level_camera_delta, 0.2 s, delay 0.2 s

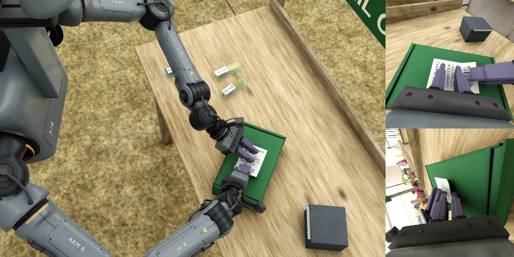R 141 1194 503, 34 57 74, -23 82 -52, 13. L 166 1196 559, 75 57 -35, -42 0 -91, 24. Base. Camera 1289, -2 88 48, 100 2 0

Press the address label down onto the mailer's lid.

R488483477501500501537 L499501500500500501540 B500500500
